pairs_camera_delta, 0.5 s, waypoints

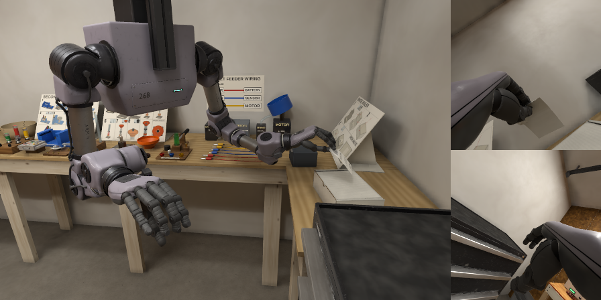R -96 140 484, 52 82 -24, 51 -52 -68, 73, tips 15 3 125, 24 90 126, 5 90 125, -15 91 121, -36 87 110. L 366 -6 971, 86 50 -9, -41 80 44, 0, tips 15 -43 123, 21 -53 126, 5 -55 125, -11 -51 120, -29 -50 110. Base. Camera 535, -2 -94 -35

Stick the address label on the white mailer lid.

R: position x=+0 y=+0 z=+0 rotation rx=+0.1 ry=-0.1 rz=-0.1 grip=-1 thumb thumb_x=+0 thumb_y=+0 thumb_z=+0 index index_x=+0 index_y=+0 index_z=+0 middle middle_x=+0 middle_y=+0 middle_z=+0 ring ring_x=+0 ring_y=+0 ring_z=+0 little little_x=+0 little_y=+4 little_z=-1 | L: position x=+38 y=+13 z=-25 rotation rx=-0.5 ry=-15.0 rz=-2.8 thumb thumb_x=+2 thumb_y=-12 thumb_z=-5 index index_x=-1 index_y=+9 index_z=-4 middle middle_x=+0 middle_y=+5 middle_z=-2 ring ring_x=+0 ring_y=+0 ring_z=+0 little little_x=+0 little_y=+0 little_z=+0 | base forward=+0 left=+0 turn_left=+0.0
